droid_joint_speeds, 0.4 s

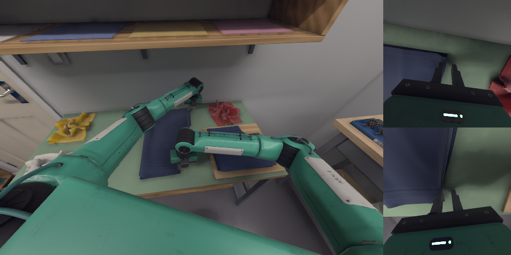R joints 68 3 -92 104 69 -86 77, 383 134 844, -5 10 -99, 41 -91 -11, 22. L joints 67 13 -61 46 45 -87 49, 810 208 844, 15 18 -97, 38 -92 -11, 22. Torso joints 640. Base. Head 15 48. Camera 133 22 1429, 64 17 -75, 26 -97 0

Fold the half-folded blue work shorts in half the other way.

[0.15, 0.00, 0.04, 0.11, 0.11, -0.20, -0.06, 0.71, 0.00, 0.09, 0.10, 0.26, 0.08, -0.09, 0.05, 0.72, 0.000, 0.000, 0.000, 0.000, 0.00, 0.00]
